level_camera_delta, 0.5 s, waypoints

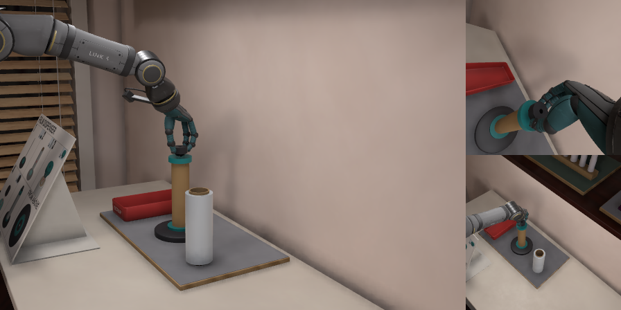R -123 253 1193, 1 100 -2, 62 1 78, 28, tips 12 19 104, 17 60 106, 3 59 105. Base. Camera 1241, 0 22 98, 100 -1 0

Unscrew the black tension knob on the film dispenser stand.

R501500500502440501501t499499500i500501500m500501500 B500500500
